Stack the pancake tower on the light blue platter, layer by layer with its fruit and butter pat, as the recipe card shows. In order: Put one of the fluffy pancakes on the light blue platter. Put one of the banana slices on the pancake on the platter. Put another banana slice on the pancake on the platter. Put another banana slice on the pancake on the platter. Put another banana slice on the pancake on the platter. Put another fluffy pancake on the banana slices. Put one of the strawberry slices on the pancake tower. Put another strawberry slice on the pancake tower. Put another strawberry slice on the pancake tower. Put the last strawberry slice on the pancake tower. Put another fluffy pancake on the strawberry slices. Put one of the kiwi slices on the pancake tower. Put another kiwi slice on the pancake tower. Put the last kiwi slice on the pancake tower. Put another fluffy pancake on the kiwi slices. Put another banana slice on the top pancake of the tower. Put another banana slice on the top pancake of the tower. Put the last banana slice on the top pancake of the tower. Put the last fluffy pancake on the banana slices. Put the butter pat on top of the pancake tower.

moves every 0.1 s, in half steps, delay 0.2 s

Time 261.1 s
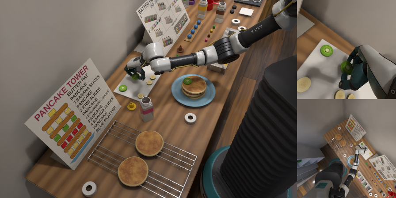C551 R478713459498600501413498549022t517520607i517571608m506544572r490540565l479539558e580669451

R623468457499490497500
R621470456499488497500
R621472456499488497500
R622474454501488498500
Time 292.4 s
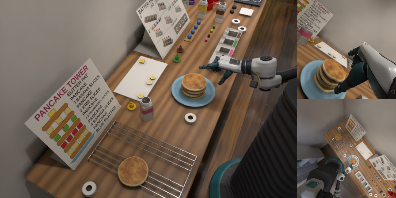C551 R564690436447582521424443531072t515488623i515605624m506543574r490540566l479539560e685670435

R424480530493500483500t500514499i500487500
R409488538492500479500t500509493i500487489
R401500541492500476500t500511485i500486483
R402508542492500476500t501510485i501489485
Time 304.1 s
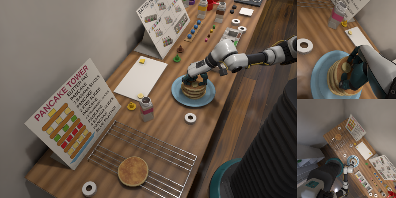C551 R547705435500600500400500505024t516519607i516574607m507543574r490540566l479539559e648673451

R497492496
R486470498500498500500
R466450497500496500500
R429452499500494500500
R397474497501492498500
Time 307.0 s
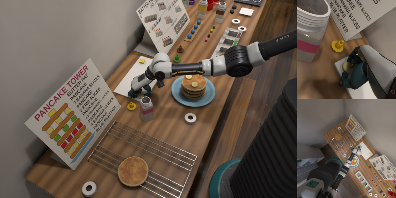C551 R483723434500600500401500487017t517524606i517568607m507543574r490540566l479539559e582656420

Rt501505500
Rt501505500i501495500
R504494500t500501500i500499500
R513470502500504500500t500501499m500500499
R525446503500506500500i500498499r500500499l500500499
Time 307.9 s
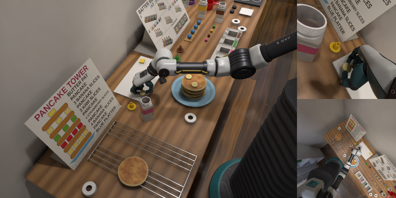C551 R488715435499600500400500492013t517526606i518564608m507543573r490540565l478539558e593666424

R612450516501530498500
R619452515499534497500
R620452518498534499500
R625458517498534499500
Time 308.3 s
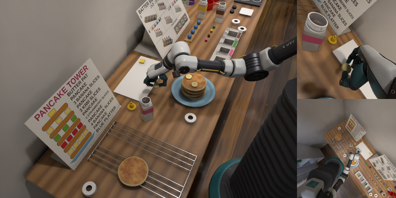C551 R507706438499600501400499510013t517526606i518564608m507543573r490540565l478539558e612675432

R626464518501534498500
R627474517501536498500
R626486518499536497500
R625504517499536497500
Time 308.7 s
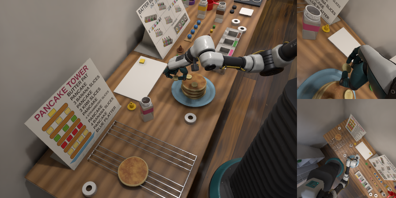C551 R528699442499600500404499529013t517526606i518564608m507543573r490540565l478539558e627677440

R610520515499530497500
R575536509501520498500
R536542504501510498500
R509532500
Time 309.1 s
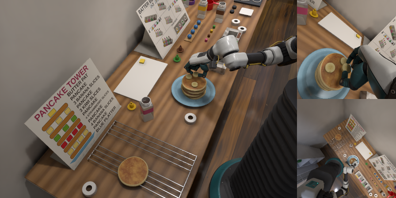C551 R551699445499600500413499550013t517526606i518564608m507543573r490540565l478539558e648673451

R499514497
hold
hold
hold
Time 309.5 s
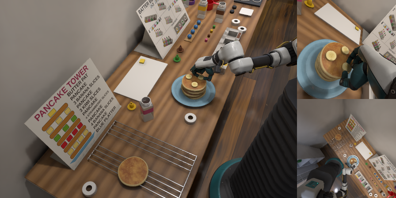C551 R555705446500600500416500554013t517526606i518564608m507543573r490540565l478539558e653674450

Ri500499500
Rt500498500i500504500m500500501
Rt499496500i499508499r500500501l501500501
Rt499495500i499508499m499500502
hold
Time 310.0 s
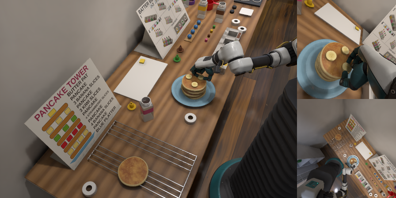C551 R555705446500600500416500553015t517525606i517567608m507543573r490540565l478539558e653674450

hold
R496482494499498502500
R491458487501496503500
R473446467502486505500
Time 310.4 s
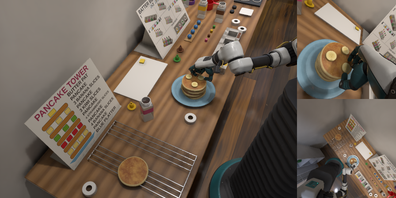C551 R555705446500600500415500553023t516521606i517573608m506543575r490540566l479539559e653674450

R454454443505474509500
R439468424507466514500
R432480414507462517500
R430486414507462517500
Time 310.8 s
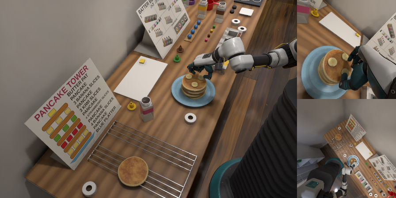C551 R550697440496600501410495544023t516521606i516573608m506543575r490540566l479539559e647679439

R433490417506460516500
R432492419503460517500
R433496422503460517500
R432496419500462518500
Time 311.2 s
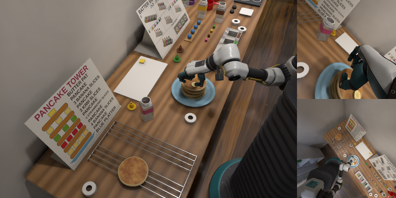C551 R538695425486599503404485522023t516521606i516573608m506543575r490540566l479539559e641684423

R434498420500462518500
R435498418498462519500
R434498420498460519500
R434498420496460518500
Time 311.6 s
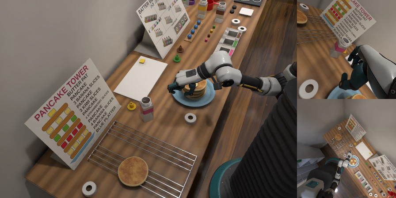C551 R523694409473596499404473494023t516521606i516573608m506543575r490540566l479539559e631685408

R433500422494460517500
R433504422494462517500
R433506422492462516500
R433508422492462516500
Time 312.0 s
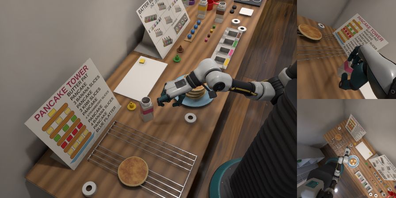C551 R510694393464593488412463471023t516521606i516573608m506543575r490540566l479539559e622683404

R434512424490462515500
R432518423490460515500
R434524424489460513500
R437524428489462513500
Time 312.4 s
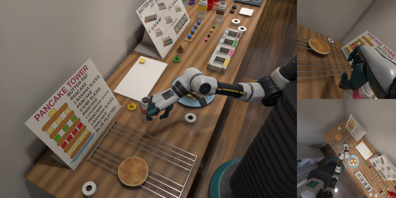C551 R497697378460588474426452453023t516521606i516573608m506543575r490540566l479539559e610678402

R444524436489468510500
R460516454492478507500
R482506478496488505500
hold
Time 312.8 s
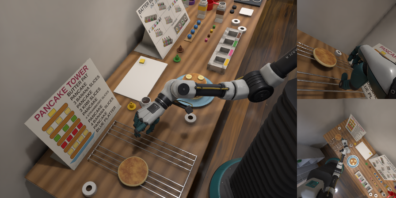C551 R485701363461583459443444440023t516521606i516573608m506543575r490540566l479539559e594669401

hold
hold
hold
hold
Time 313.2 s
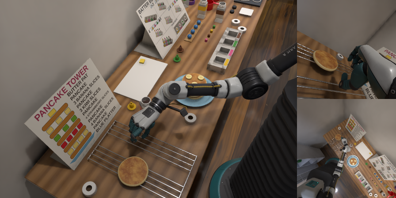C551 R484702362461582457445442439023t516521606i516573608m506543575r490540566l479539559e593668402

hold
R504496500
hold
hold
hold
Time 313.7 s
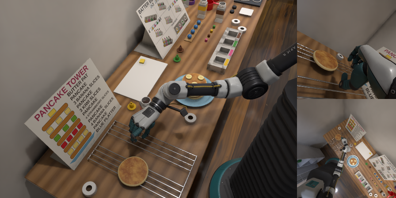C551 R484702362462582457445443439023t516521606i516573608m506543575r490540566l479539559e593668402

hold
Rt501499502i500501503m500500501
Rt501494509i500508511m500501513
Rt502483516i503521516m499517536
Rt499473514i503527512m499541546
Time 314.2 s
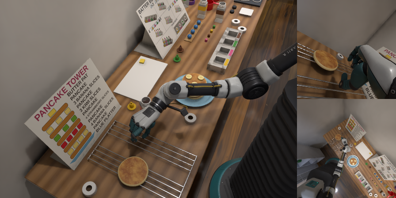C551 R484702362462582457445443439026t517519610i516576612m506543578r490540566l479539559e593668402

Rt500475507i506518506m501554534
Rt499484501i505507501m502542514
Rt498494500i504504500m501526502
Rt498498500
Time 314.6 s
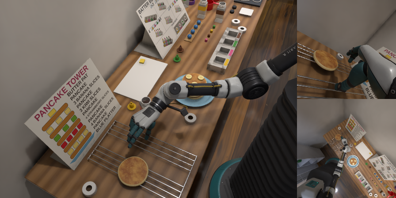C551 R484702362462582457445443439094t517490623i522603625m506595626r490540566l479539559e593668402

Rm500506500
hold
hold
B499505500
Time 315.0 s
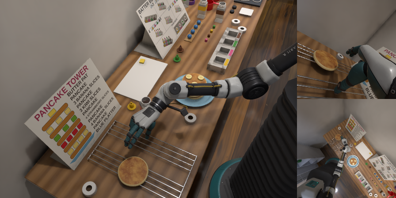C551 R484702362462582457445443439096t515488623i524606624m506606626r490540566l479539559e593668402

B498516500
B496528500
B495534499
B495531499
B497518500
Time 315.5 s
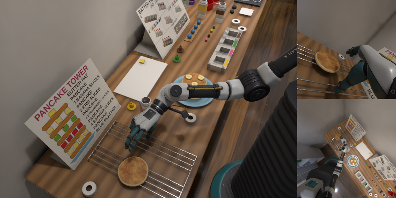C551 R486702356462582457445442439096t515488623i524606624m506606626r490540566l479539559e596668392

hold
hold
hold
hold
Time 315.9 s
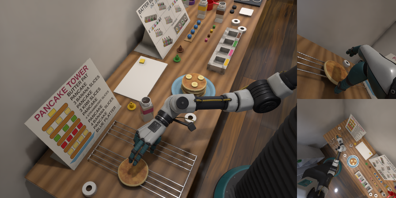C551 R489702346461582458445443439096t515488623i524606624m506606626r490540566l479539559e598668388

R505494485500500500500
hold
hold
hold
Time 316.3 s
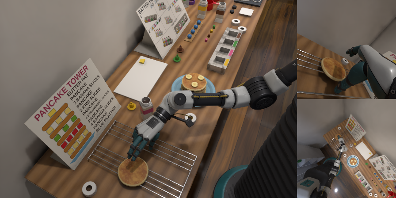C551 R488702349462582457445442440096t515488623i524606624m506606626r490540566l479539559e598668388

hold
hold
R503496499
Rt500510501i500488501m500492499
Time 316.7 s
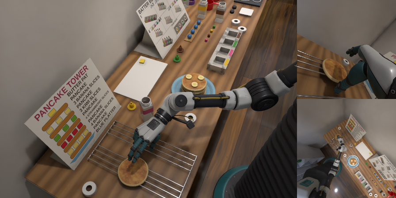C551 R488702349462582457445443440096t515488623i524606624m506606626r490540566l479539559e597668389

R504498497t500514501i500484501m500488499
R504502497t500514501i500486501m500488500
R503504499i500488500m500487501
R502502501i500488500m500487501
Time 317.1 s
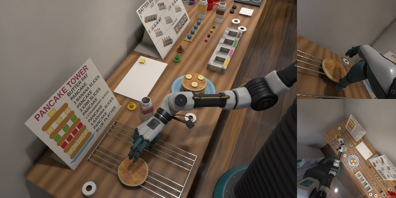C551 R488702349462582457445443439082t515498624i524592625m506597625r490540566l479539559e598668389

R502502501t500502498m500488500
R503502499t500509500i500495500m500495500
R503504499t500507500i500499500
R503504499t500509500i500494500m500495499r500500499l500500499
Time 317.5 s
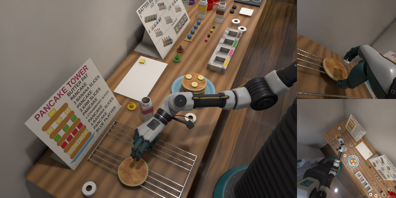C551 R488704349462582457445443440060t515505624i524579625m506582626r490540566l479539559e597668389

R501504498t500503500i500499500m500497500r499500500l500500501
R501504498
R501502498t500501500i500503500r500500501l500500501
R503502499
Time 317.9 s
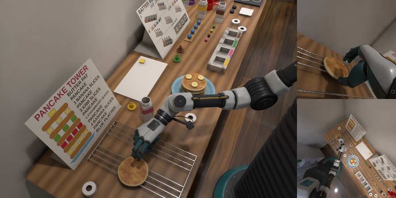C551 R488705349462582457445443439048t515514625i524576625m506578625r490540565l479539559e597668389

R503502499
R503502499
R504502497
hold
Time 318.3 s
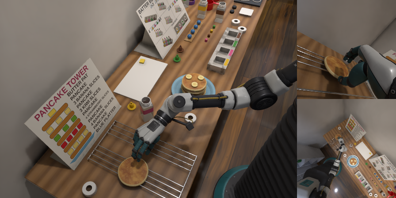C551 R488706349462582457445443440049t515515625i524578625m506579626r490540566l479539560e597668389

hold
R503498499
hold
hold
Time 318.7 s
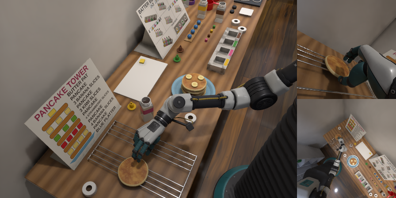C551 R488707349462582457445443440049t515515625i524578625m506579626r490540566l479539560e597668389

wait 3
R502494496
hold
hold
R503496499
hold
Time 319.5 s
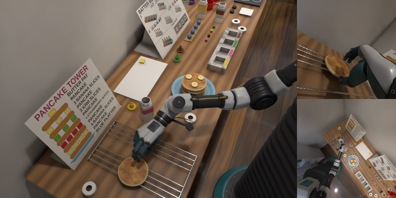C551 R488707349462582457445443440049t515515625i524578625m506579626r490540566l479539560e597668389

hold
R502508496502500501500
R497522492
R494534488
R492538489
R492532489
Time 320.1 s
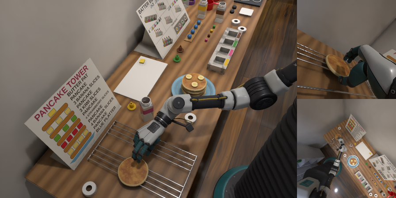C551 R488709348461582458445443439049t515515625i524578625m506579626r490540566l479539560e595666389

R491520487
R488508483
R487502481
R489496486
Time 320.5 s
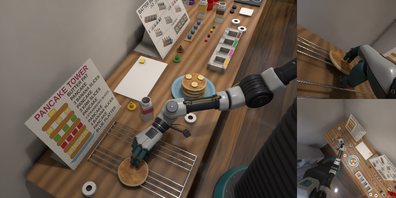C551 R486716346461582458445443439049t515515625i524578625m506579626r490540566l479539560e590661388

hold
R502496496
hold
hold
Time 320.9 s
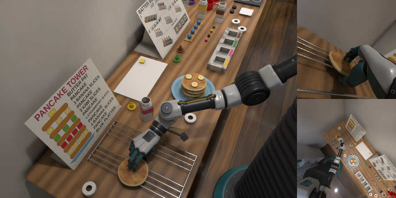C551 R484716344461582458445443439049t515515625i524578625m506579626r490540566l479539560e586657387

R504494500t500505500i500495500m500494500
R506492501500502500500
R506492501t500505500i500495500m500494500
R506492501t500505500i500495500m500494500
R505492503i500495500m500494500
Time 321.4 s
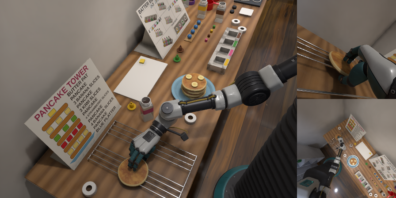C551 R484716344461582458445443439042t515518625i524575625m506574626r490540566l479539560e587658387

R505494503t500505500i500495500m500494500
R505494503t500505500i500495500m500494500
R504490500t500505500i500495500m500494500
R506492501t500505500i500495500m500494500
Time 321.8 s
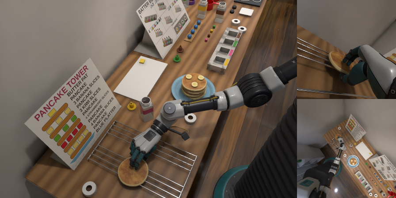C551 R485715345461582458444443440030t515523625i524569625m506567626r490540566l479539560e589660387

R506492501t500506500i500495500m500494500
R506492501t500506500i500495500m500494500
R504492502t500506500i500494500m500494500
R504492502t500506499i500494499m500493499
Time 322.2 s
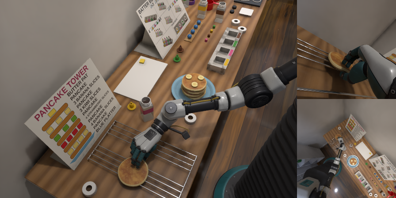C551 R485714345461582458444443440016t515530625i524562626m506559626r490540566l479539560e591662387

R504492502t500507500i500494500m500493499
R504494500i500494500m500493499
Rt500507499i500494500m500493499
Rt500509499i499493499
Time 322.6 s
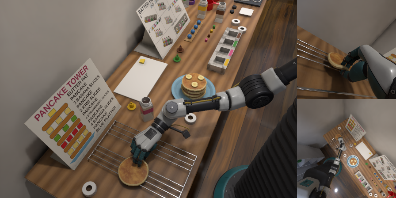C551 R485713346461582458444443440006t515534625i524556626m506553626r490540566l479539560e592663387

R504494497t500505499i499492498m500494498
R502478496t500508498i499496498m499495497r500500499l500500499
R499460493i499496499
R493436488t500509498m499495498r500500498l500500498
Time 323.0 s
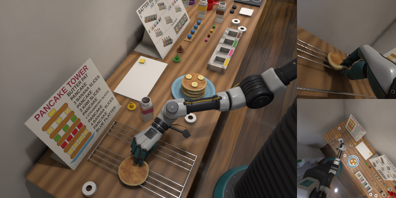C551 R486713346461582458444443440002t515534626i525551626m507551627r490540566l479539560e592663387

R487420481
R478410472
R475410468
R477408474
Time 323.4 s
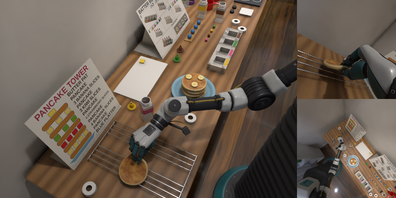C551 R484701344461582458444443440001t515535626i524551626m506551627r490540564l478539558e592663384

R489406486
R510406511500508500500
R533410538500518500500
R553420561500528500500
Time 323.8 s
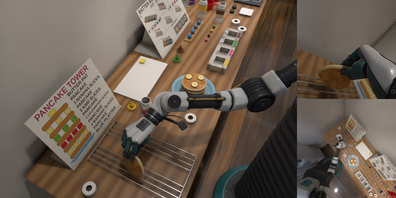C551 R480685340461582458444443440001t515536626i524551626m506551627r490540564l478539558e590661381

R565424573500534500500
R573436584500538500500
R573446588500540500500
R577460594500542500500
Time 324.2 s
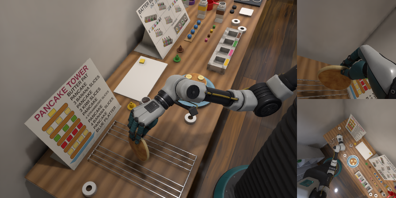C551 R489670352454582466434443451001t515536626i524551626m506551627r490540564l478539558e602671382

R578472597500544500500
R580484598500544500500
R580490598502544501500
R580496598503544499500
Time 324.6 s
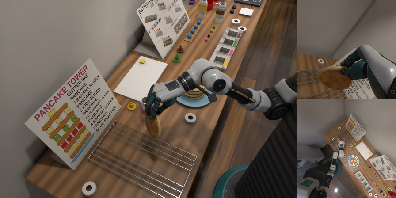C551 R502663371446582479423442471000t515536626i524551626m506551627r490540564l478539558e616679385

R580498598503544499500
R580500598501544498500
R578500597501544498500
R576500596501544498500
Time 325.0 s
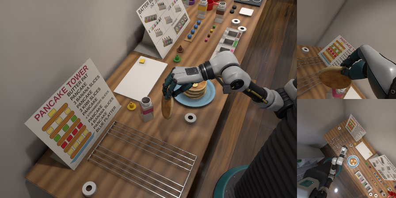C551 R517662390443582495418442494000t515536626i524551626m506551627r490540564l478539558e630684391

R577500599503546499500
R575502598503546499500
R573506597503544499500
R573508597503544499500
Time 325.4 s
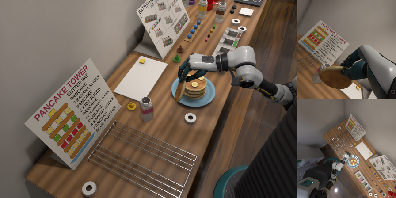C551 R531662410444582512420443518000t515536626i524551626m506551627r490540564l478539558e642685404

R571510596503542499500
R563510586501538498500
R554510572501534498500
R539512552501526498500
